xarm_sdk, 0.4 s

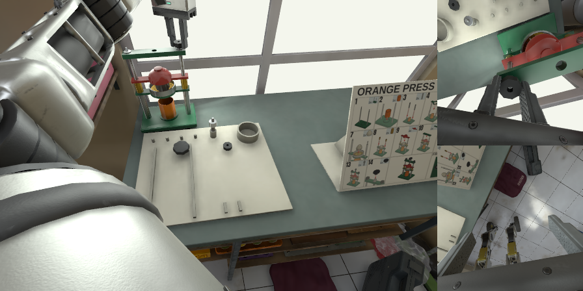R 505 -211 407, 0 0 -100, 0 -100 0, 110. L 504 568 292, 0 0 -100, -30 95 0, 29. Base. Head 41 48. Camera 99 52 541, 50 44 -74, 66 -75 0
right.set_servo_cartesian([505.1, -210.9, 406.7, -179.8, -0.1, 0.0])
right.set_gripper_position(850)
left.set_servo_cartesian([503.7, 568.4, 291.5, 179.9, -0.1, -162.4])
left.set_gripper_position(221)
base.move(0.0, 0.0, 0.0)
head.move(41.4, 48.0)

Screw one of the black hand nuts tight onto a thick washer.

right.set_servo_cartesian([505.1, -210.9, 406.9, -179.8, -0.1, 0.0])
left.set_servo_cartesian([503.0, 569.0, 291.4, 180.0, -0.1, -214.1])
left.set_gripper_position(144)
base.move(0.1, 0.0, 0.0)
